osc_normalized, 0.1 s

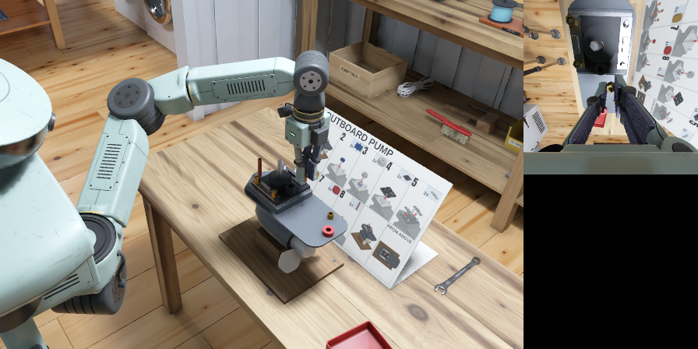R 736 2 293, 0 -1 -100, 100 2 -1, 11. Base. Camera 112 -639 1008, 48 61 -63, 79 -61 0

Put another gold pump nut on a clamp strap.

[0.046, 0.059, -0.017, -0.008, -0.009, 0.167, 1.00, 0.000, 0.000, 0.000]
